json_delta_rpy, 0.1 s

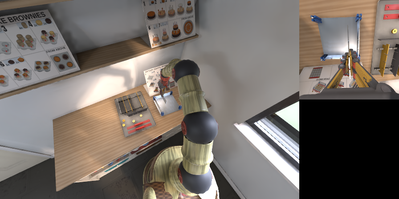R 706 -4 982, 0 0 -100, -28 96 0, 2. Base. Camera 53 185 1865, 56 -5 -83, -9 -100 0

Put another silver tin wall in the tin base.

{"arm": {"position": {"x": 0.5, "y": -28.8, "z": -0.6}, "grip": 0.00}}
